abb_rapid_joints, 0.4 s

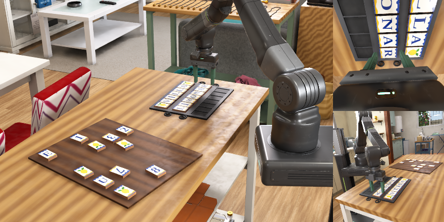R joints 57 59 64 0 57 53, 345 -556 40, 0 0 -100, 94 -33 0, 64. Torso joints 456. Camera 353 1395 834, 7 -90 -43, -100 -7 -2
MoveAbsJ [56.8,59.0,63.6,-0.2,57.3,52.7], vmax, fine, tool0;
g_MoveTo 63.6;
Set_torso [456.4];

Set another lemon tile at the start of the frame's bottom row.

MoveAbsJ [51.2,53.3,71.0,-0.2,55.6,41.4], vmax, fine, tool0;
